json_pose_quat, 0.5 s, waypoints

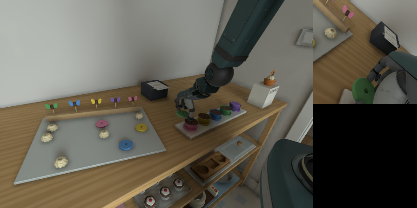R 385 -267 889, 0 1 -100, 74 -67 0, 26, tips 16 19 107, 16 76 108, 6 44 65. Base. Camera 268 265 1213, 36 -81 -47, -90 -44 7
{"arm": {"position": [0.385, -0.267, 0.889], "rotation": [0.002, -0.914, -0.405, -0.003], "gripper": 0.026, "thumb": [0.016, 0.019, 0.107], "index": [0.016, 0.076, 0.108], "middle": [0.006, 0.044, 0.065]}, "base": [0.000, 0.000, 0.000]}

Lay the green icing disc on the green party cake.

{"arm": {"position": [0.273, -0.436, 0.888], "rotation": [0.000, -0.978, -0.210, 0.002], "gripper": 0.011, "thumb": [0.016, 0.022, 0.106], "index": [0.016, 0.072, 0.107]}}
